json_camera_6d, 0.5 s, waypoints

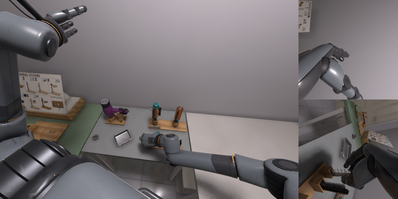R -10 254 687, -6 17 98, -100 1 -6, 17, tips 17 30 123, 25 64 125, 6 63 124, -13 40 66. L -261 -291 373, 42 -75 51, 83 10 -55, 96, tips 17 13 122, 29 -106 123, 6 -107 125, -18 -107 121. Base. Camera 759, 0 -71 -70
{"right": {"position": [-0.010, 0.254, 0.687], "rotation": [0.023, 0.986, -0.167, -0.998, 0.013, -0.061], "gripper": 0.017, "thumb": [0.017, 0.030, 0.123], "index": [0.025, 0.064, 0.125], "middle": [0.006, 0.063, 0.124], "ring": [-0.013, 0.040, 0.066]}, "left": {"position": [-0.261, -0.291, 0.373], "rotation": [-0.362, -0.655, -0.663, 0.830, 0.097, -0.550], "gripper": 0.096, "thumb": [0.017, 0.013, 0.122], "index": [0.029, -0.106, 0.123], "middle": [0.006, -0.107, 0.125], "ring": [-0.018, -0.107, 0.121]}, "base": [0.000, 0.000, 0.000]}

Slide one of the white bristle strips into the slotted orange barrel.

{"right": {"position": [-0.009, 0.254, 0.687], "rotation": [0.023, 0.986, -0.166, -0.998, 0.013, -0.060], "gripper": 0.002, "thumb": [0.017, 0.038, 0.123], "index": [0.024, 0.053, 0.125], "middle": [0.006, 0.054, 0.125], "ring": [-0.013, 0.040, 0.067]}, "left": {"position": [-0.261, -0.291, 0.373], "rotation": [-0.362, -0.655, -0.663, 0.830, 0.097, -0.549], "gripper": 0.096, "thumb": [0.017, 0.013, 0.122], "index": [0.029, -0.106, 0.124], "middle": [0.006, -0.107, 0.125], "ring": [-0.018, -0.107, 0.121]}, "base": [0.000, 0.000, 0.000]}
